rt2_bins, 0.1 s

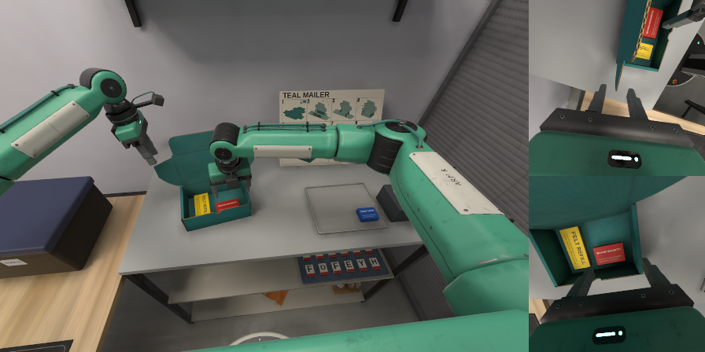R 575 52 113, 11 4 -99, 17 -98 -2, 89. L 642 277 217, -3 -15 -99, -98 -20 6, 39. Base. Head -6 46. Camera 136 -5 625, 69 -7 -72, -10 -100 0

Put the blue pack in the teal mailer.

0 125 110 128 128 126 126 49 128 128 128 128 128 128 164 128 128 128 128 128
